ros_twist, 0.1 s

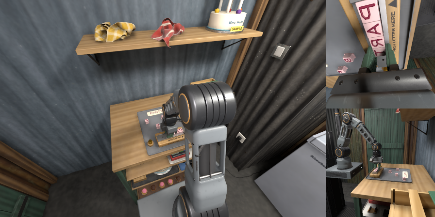R 426 -48 919, 1 0 -100, -100 2 -1, 23. Base. Camera 18 138 1523, 69 -25 -67, -34 -94 0

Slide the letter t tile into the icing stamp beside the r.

twist: {linear: {x: 0.000, y: 0.000, z: 0.000}, angular: {x: 0.00, y: 0.00, z: 0.00}}
gripper: {position: 0.038}
cmd_vel: {linear: {x: 0.000, y: 0.000}, angular: {z: 0.00}}
